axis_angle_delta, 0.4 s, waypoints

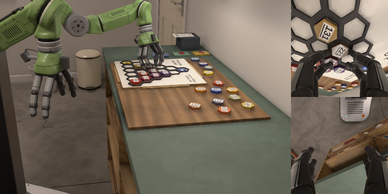R 392 -237 147, 0 0 -100, 0 100 0, 126, tips 18 -74 147, 18 74 147, -18 74 147, -18 -74 147. L 471 453 50, 29 -18 -94, 53 85 0, 44, tips 18 31 147, 18 -30 147, -18 -24 146, -18 24 146. Base. Camera 902 -1003 554, -28 87 -40, 95 31 2

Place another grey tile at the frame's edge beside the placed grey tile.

right position: 0.0 0.0 0.0
left position: 0.0 0.0 1.0; gripper: 5.1; thumb: 0.0 0.2 0.0; index: 0.0 -0.4 0.0; middle: 0.0 -0.9 0.1; ring: 0.0 0.9 0.1
base: 0.0 0.0 0.0
